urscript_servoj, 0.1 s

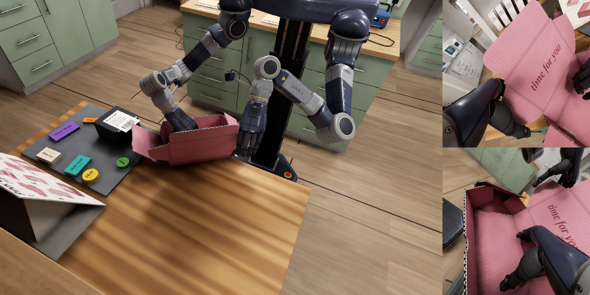R joints 47 51 -54 82 78 -95 -67, 493 -192 907, 7 2 -100, 4 100 2, 96, tips 15 -12 123, 21 104 125, 4 107 126, -13 107 122, -28 105 102. L joints 11 63 -61 102 26 -112 71, 490 21 1001, 1 -5 -100, -98 -19 0, 84, tips 15 3 125, 21 -96 125, 4 -97 125, -13 -97 121, -28 -96 107. Torso joints 567. Base. Camera 1065 196 1609, -62 -27 -73, -44 90 4
servoj([0.8133, 0.8903, -0.9451, 1.4369, 1.3694, -1.6570, -1.1775]) # right
rq_move(0) # right
set_thumb([0.015, -0.012, 0.123]) # right
set_index([0.021, 0.104, 0.125]) # right
set_middle([0.004, 0.107, 0.126]) # right
set_ring([-0.013, 0.107, 0.122]) # right
set_little([-0.028, 0.105, 0.102]) # right
servoj([0.1842, 1.1081, -1.0574, 1.7876, 0.4535, -1.9530, 1.2395]) # left
rq_move(32) # left
set_thumb([0.015, 0.003, 0.125]) # left
set_index([0.021, -0.096, 0.125]) # left
set_middle([0.004, -0.097, 0.125]) # left
set_ring([-0.013, -0.097, 0.121]) # left
set_little([-0.028, -0.096, 0.107]) # left
set_torso([0.567])
set_base([0.000, 0.000, 0.0000])

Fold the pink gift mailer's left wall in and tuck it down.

servoj([0.8230, 0.8634, -0.9685, 1.4220, 1.3511, -1.6302, -1.2093]) # right
set_index([0.021, 0.106, 0.125]) # right
set_little([-0.028, 0.104, 0.103]) # right
servoj([0.1828, 1.1108, -1.0554, 1.7870, 0.4553, -1.9552, 1.2390]) # left
rq_move(33) # left
set_thumb([0.015, 0.003, 0.124]) # left
set_index([0.021, -0.096, 0.126]) # left
set_middle([0.004, -0.096, 0.125]) # left
set_little([-0.027, -0.098, 0.106]) # left
set_torso([0.566])
set_base([0.000, 0.000, -0.0005])
